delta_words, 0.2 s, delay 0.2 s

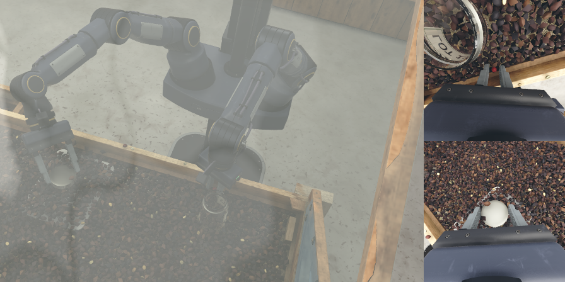R -252 1013 692, 39 69 -61, -84 0 -54, 63. L 140 1085 726, 0 100 0, -78 0 63, 22. Camera 1113, 9 77 63, 99 -12 0

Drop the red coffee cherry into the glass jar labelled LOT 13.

R right 0 tipaway 0 close 12 L up 1 near 1 close 11
